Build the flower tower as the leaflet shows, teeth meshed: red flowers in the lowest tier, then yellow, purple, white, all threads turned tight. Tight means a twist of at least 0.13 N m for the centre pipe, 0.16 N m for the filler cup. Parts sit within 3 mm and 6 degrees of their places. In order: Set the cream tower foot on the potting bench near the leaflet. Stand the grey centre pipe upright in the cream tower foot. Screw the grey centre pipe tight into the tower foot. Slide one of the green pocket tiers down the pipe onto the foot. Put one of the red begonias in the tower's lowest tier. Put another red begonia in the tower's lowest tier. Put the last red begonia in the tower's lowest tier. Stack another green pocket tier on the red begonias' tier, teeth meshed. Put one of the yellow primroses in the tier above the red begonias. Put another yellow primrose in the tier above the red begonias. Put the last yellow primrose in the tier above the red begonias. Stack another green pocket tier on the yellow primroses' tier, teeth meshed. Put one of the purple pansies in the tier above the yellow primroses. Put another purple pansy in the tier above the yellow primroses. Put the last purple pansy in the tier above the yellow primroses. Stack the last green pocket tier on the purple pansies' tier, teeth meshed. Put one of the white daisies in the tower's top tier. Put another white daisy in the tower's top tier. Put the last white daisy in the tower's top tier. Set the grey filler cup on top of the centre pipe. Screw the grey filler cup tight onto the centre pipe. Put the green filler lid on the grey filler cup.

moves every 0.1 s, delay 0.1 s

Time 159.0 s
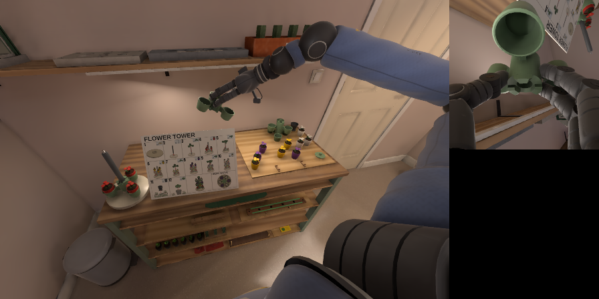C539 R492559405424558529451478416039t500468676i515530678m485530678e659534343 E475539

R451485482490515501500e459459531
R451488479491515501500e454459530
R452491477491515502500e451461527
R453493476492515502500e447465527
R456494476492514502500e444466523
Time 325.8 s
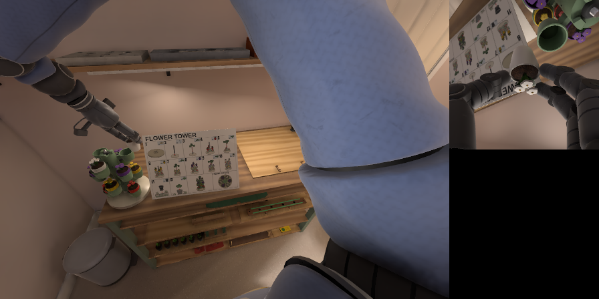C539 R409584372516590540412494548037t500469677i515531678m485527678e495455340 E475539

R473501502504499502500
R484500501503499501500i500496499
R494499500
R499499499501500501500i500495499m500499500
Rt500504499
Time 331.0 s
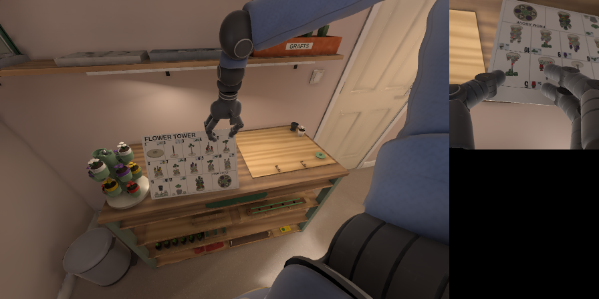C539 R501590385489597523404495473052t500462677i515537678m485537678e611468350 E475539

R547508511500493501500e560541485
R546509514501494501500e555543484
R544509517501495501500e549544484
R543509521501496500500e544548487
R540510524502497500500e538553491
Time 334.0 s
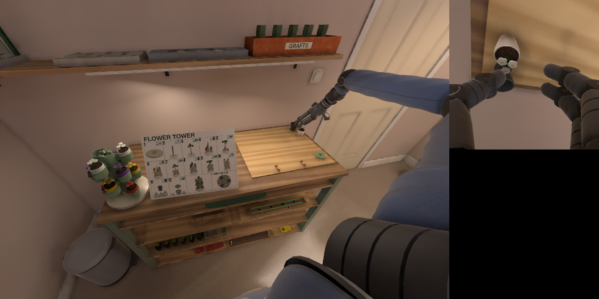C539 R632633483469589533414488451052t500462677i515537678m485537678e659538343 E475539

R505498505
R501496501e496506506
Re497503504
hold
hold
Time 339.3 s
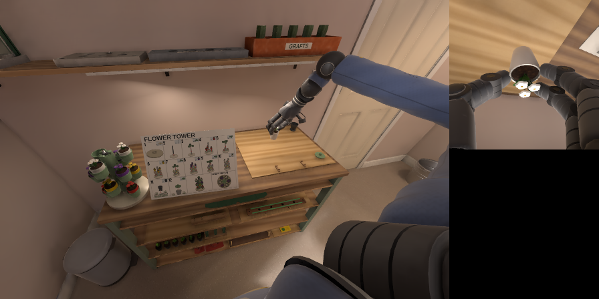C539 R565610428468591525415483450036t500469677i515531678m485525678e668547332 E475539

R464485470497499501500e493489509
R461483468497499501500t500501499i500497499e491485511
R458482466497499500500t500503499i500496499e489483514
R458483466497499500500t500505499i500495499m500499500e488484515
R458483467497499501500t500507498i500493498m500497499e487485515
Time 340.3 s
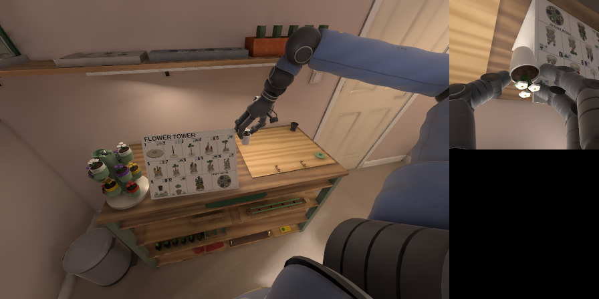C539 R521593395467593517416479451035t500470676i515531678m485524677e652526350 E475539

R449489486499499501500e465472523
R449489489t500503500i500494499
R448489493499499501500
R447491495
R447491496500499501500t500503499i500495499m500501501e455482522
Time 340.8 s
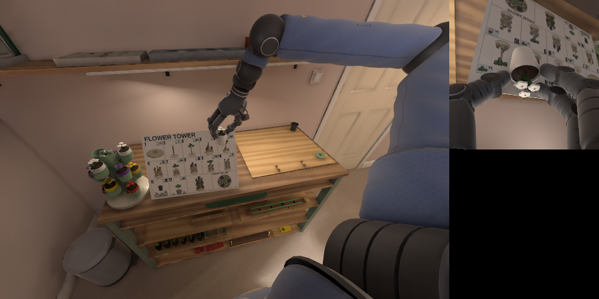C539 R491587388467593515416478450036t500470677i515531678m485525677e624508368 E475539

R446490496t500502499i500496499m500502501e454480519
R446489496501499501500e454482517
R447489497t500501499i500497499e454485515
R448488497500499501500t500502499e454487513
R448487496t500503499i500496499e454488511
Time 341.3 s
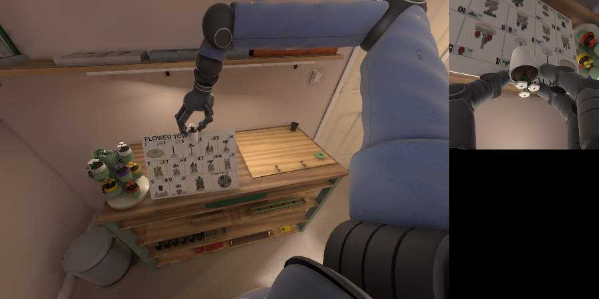C539 R464583387466593515417478449037t500469677i515531678m485527678e600498376 E475539

R447486496t500505499i500494499m500499500e452488509
R447485496t500506499m500498499e452488507
R448485496t500506499i500493498e453489505
R448485496501499501500t500505499i500494498e453490503
R448486496t500504499e453492502
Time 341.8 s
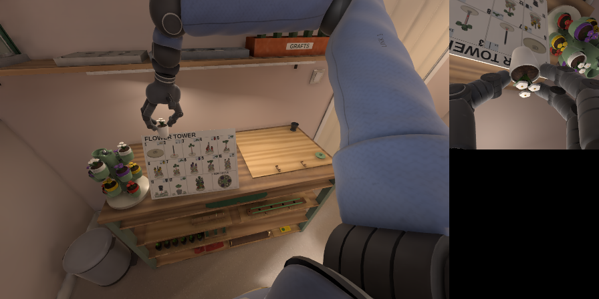C539 R435576385466593514417478449036t500470676i515531678m485525677e572489380 E475539

R449487496t500503499i500495499m500501500e453493500
R448490495502500501500e452494498
R449495493503500501500e451496497
R451501490504500500500i500494498e451497495
R452507487505501500500t500504499i500493498m500499500e449500494
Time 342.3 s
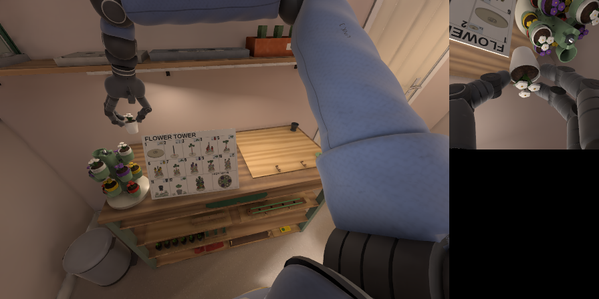C539 R403571383466593516418479447036t500470676i515531678m485526677e537483377 E475539

R453513485507501500500t500505499e449502492
R454519484508501500500e446503490
R457521483508502500500m500499500e448504489
R459521483508502500500i500494499e450506487
R469517487507501500500e460506489
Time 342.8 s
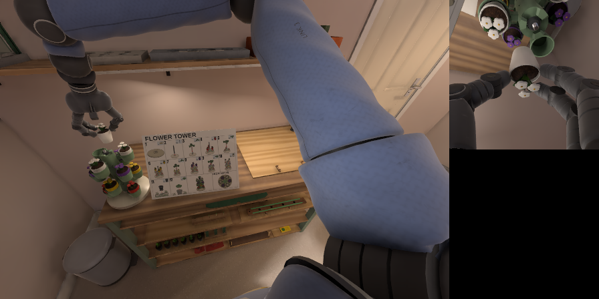C539 R378581376468590528416486447035t500470677i515531678m485525677e508484371 E475539

R481511491505500500500t500504499e475505493
R491504495503500501500t500503499i500494499m500501500
Ri500495499
R500499499
hold
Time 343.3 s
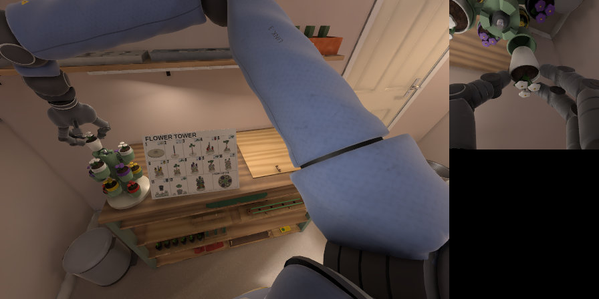C539 R371585373468589534416489447036t500470677i515531678m485525677e501485368 E475539

Ri500494498
hold
Rt500504499
R500500498i500494499
Rt500505499i500493499m500499500
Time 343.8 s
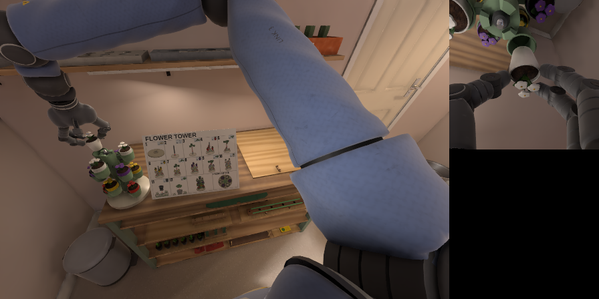C539 R371585373468588534416489447036t500469677i515531678m485526677e501485368 E475539

hold
hold
R499500499i500494499
R499504499t500504499m500501500
R500509498t500503500i500495499
R500516498
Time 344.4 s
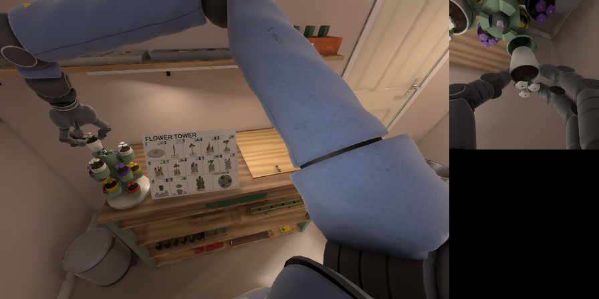C539 R371587373468589533416489447036t500470677i515531678m485525677e501486369 E475539

R500520499500500501500
R500519499t500502499m500501501
R500515498i500496499m500502501
R500509498t500501499e498506502
R500505498i500497499e499503501
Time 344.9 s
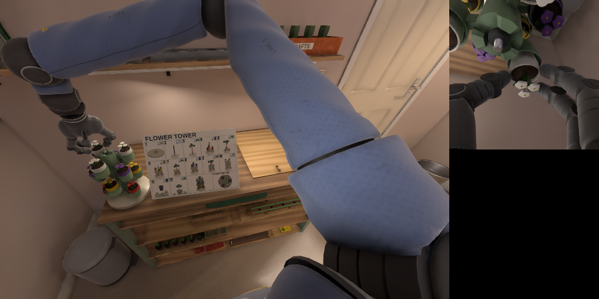C539 R371596373467588533416488447037t500469677i515531678m485527678e500491372 E475539

Rt500503499i500496499
Rm500499499
Rt500501500i500499500m500499500
Rt500499500i500501500m500501500
Rt500497500i500502500m500503500
Rt500496500i500504500m500505500
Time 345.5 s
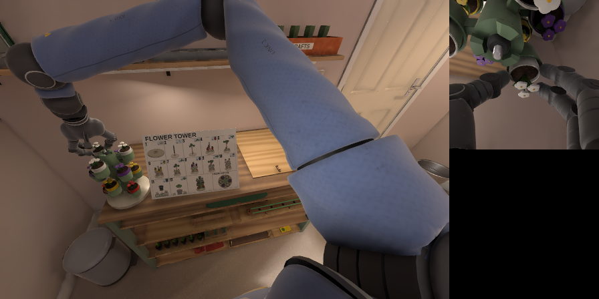C539 R371598373467588533416488447039t500468677i515532678m485527678e500491372 E475539

Rt500495500i500505500m500505500
R500499499m500507500
Ri500502500
hold
hold
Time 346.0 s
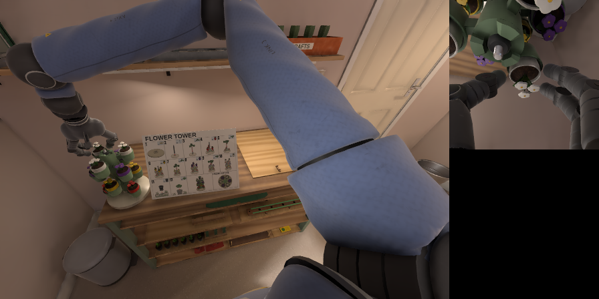C539 R371598373467588533416488447051t500463677i515536678m485536678e500491372 E475539

hold
R499492498t500499500i500501500m500501501
R500484498
R504476497500498499500m500501500
R510472495500496497500t500496500i500504500m500504500
R520475493501491494500t500493500i500506500m500507500e515482496
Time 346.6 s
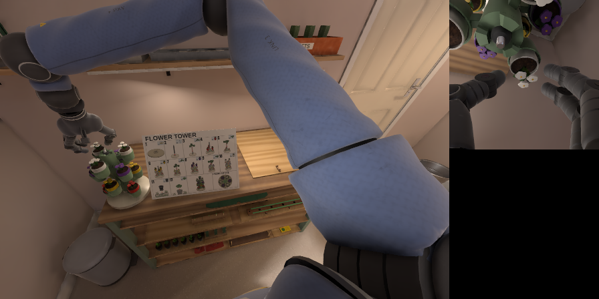C539 R373590372467589533417489445053t500462677i515537678m485537678e503486370 E475539

R529482491501487491500i500506500m500506500e519481496
R534484490501485490500
R535486490501485489500
R535487490501485489500
R536488491502485489500
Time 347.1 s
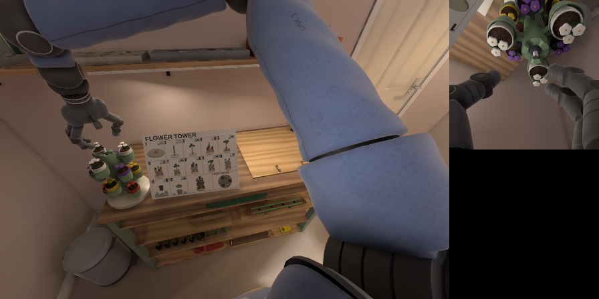C539 R388582369473592528431502428066t500455677i515543678m485543678e513478369 E475539

R539490494502486490500e524485496
R540492496502486490500e527487497
R543495499502486491500e529491500
R544497502502487491500e531483493
R547499505502487491500e534477487
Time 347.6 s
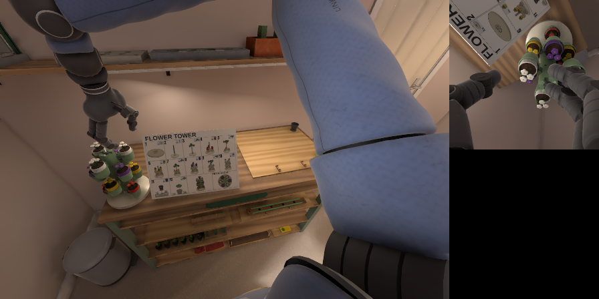C539 R411577366482595526456516412066t500455677i515543678m485544678e529470367 E475539

R549500507503487492500e537485492
R550502508503488493500e540495500
R551504511502488493500e541500502
R552504511502488493500e543501501
R551504510503488493500e543502500
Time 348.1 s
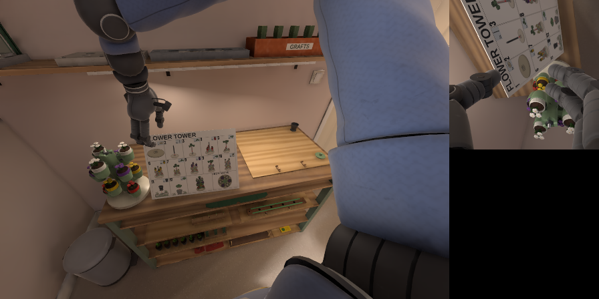C539 R438578372488595528482525405066t500455677i515543678m485544678e551463364 E475539

R550504509503488493500e542504499
R551505509503488493500e543506498
R552506510503488493500e544508498
R552507509503488492500e544509498
R551508508503488492500e542511497
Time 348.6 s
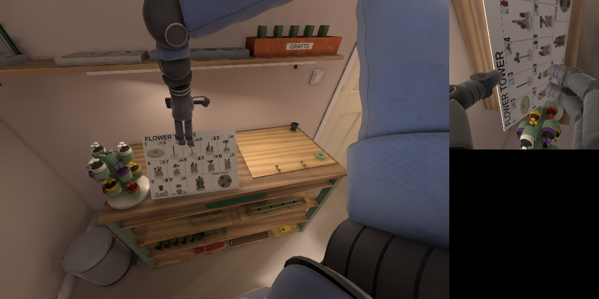C539 R470582379492595531511531406066t500455677i515543678m485544678e581466362 E475539

R549509508503488492500e543513497
R550509508502487492500e544515495
R550510507502487492500e544517494
R551511506502487492500e544520493
R551511507503488492500e544522493
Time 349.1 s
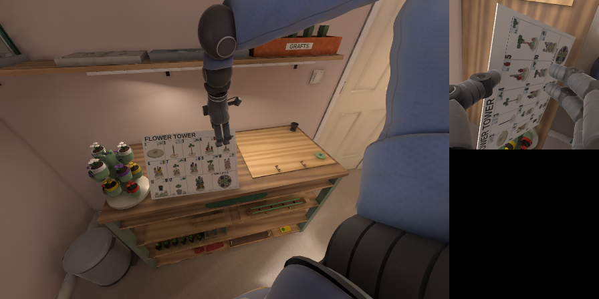C539 R496587383497594533536532412066t500455677i515543678m485544678e601472359 E475539

R549512508503488492500e543524492
R548512511502488492500e544527490
R546511515502489492500
R544511518503491493500
R541512522503492494500e539534490
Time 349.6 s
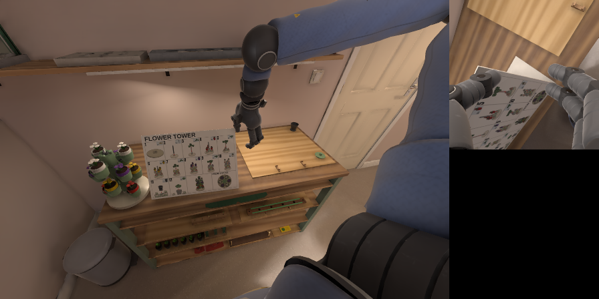C539 R524594390501593537560529426066t500455677i515543678m485544678e626486354 E475539

R540512526503492494500e537534489
R538511530503493495500e533535489
R536512534503494495500e530538491
R534512537503495495500e527541494
R533512538503495496500e523538493
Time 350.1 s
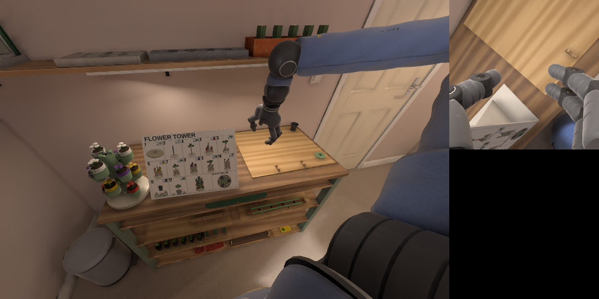C539 R547603408504591541575525438066t500455677i515543678m485544678e647509348 E475539

R534512539503495496500e523533490
R534512539503496496500e521530490
R533511540504496497500e518529490
R533511539504495497500e515525490
R534511539503495496500
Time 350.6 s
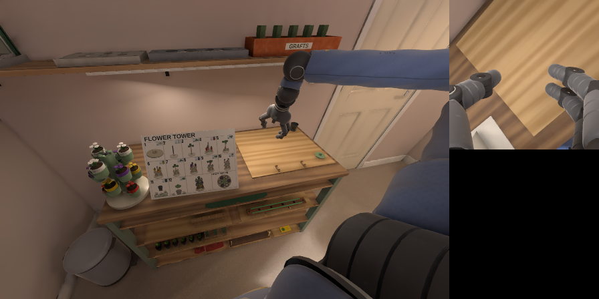C539 R566611430505589545582522447066t500455677i515543678m485544678e657523343 E475539

R533511539503495496500
R533512539504495497500
R534511540504495497500e509516493
R534511539504495497500
R533510540504495497500
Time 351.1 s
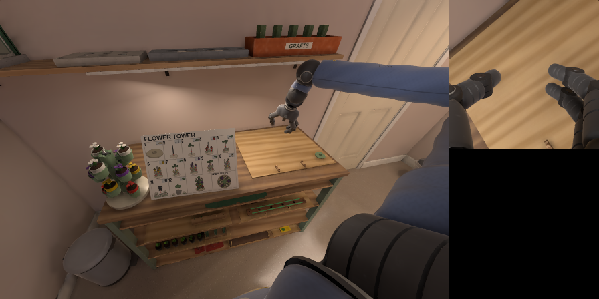C539 R583618450505588548588519456066t500455677i515543678m485544678e660530340 E475539

R534511540504496497500
R533510539504496497500
R534511539503495496500e497501504
R533510539503495496500e495499506
R533509540504495497500e494501508
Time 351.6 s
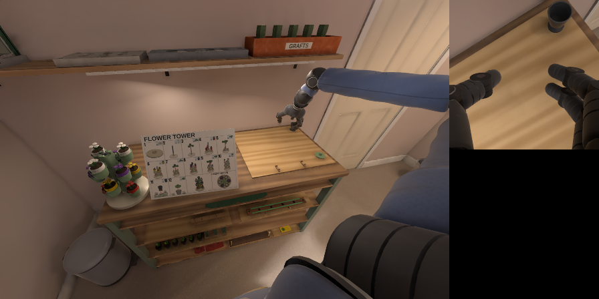C539 R601626472506585552593515466066t500455677i515543678m485544678e660534341 E475539

R534510540504495497500e492501510
R534510540504495497500e489499513
R532510539504495497500e486498516
R531508537504495497500e484498518
R528507533503496497500e484501517
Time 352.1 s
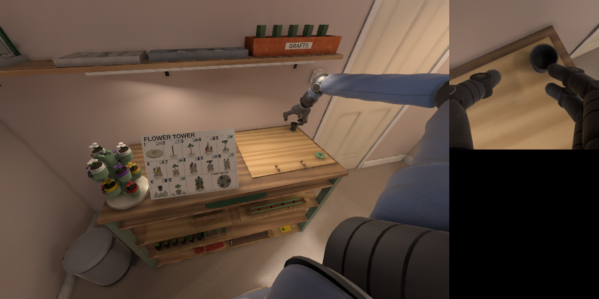C539 R620633494505583556597510476066t500455677i515543678m485544678e655532347 E475539

R519503524503497498500e488507515
R511501514e494512509
R505498506502500499500
R501497501
hold
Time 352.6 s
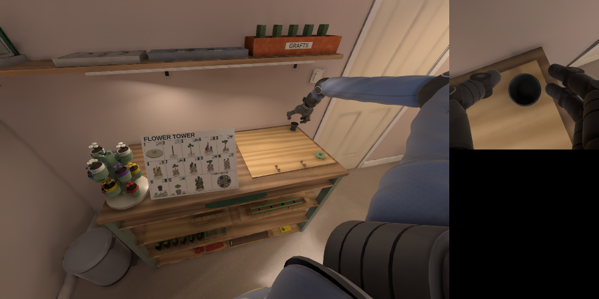C539 R630637506505581558598508482066t500455677i515543678m485544678e651535352 E475539

hold
hold
hold
R500497499
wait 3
R510497496500499505500e506511496
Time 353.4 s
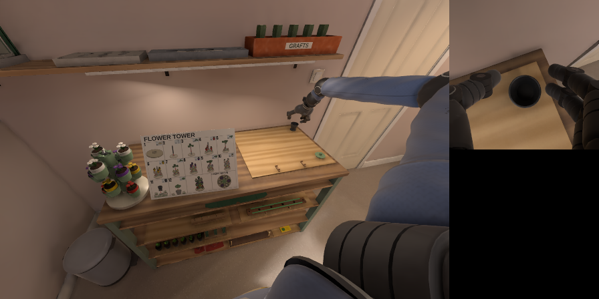C539 R630636506505581559598507481066t500455677i515543678m485544678e651535352 E475539

R518496492500497508500e515519487
R508497482500498506500e518521483
R491496478e515520485
R485495492500501496500e499509502
R487497508500502492500e485501517
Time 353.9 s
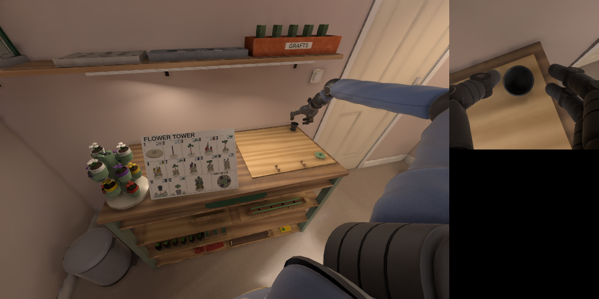C539 R632636500497581559597515484066t500455677i515544678m485544678e659543344 E475539

R490499510500502494500
hold
hold
hold
hold
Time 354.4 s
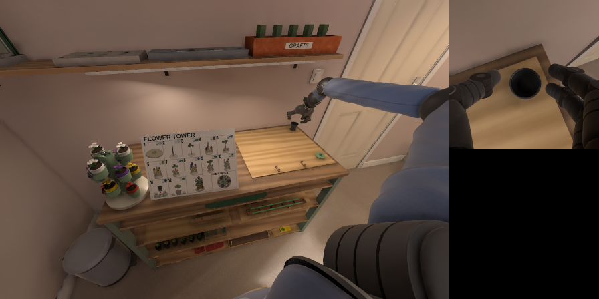C539 R629636503505581559598508481066t500455677i515544678m485544678e656543348 E475539

R498498499
R498498499
R498498499
R498498499
hold
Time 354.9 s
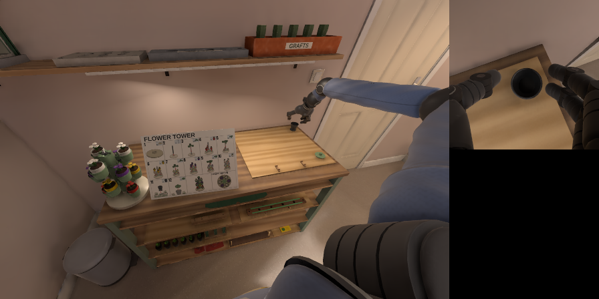C539 R628636503505581559598508481066t500455677i515544678m485544678e655543349 E475539

hold
R500502499497500500500
R500506499494500499500t500503500i500497500m500496500
R499512500491501498500m500497500
R499515500488501497500t500503500i500497500m500497500
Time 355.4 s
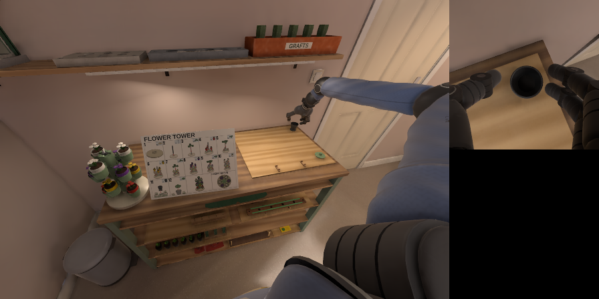C539 R629640503506585552598505480062t500457677i515542678m485541678e650542354 E475539

R499514500490501498500t500504499i500497499m500497499
R499511499495501499500t500501500i500499500m500499500
R501507498
R500503498
hold
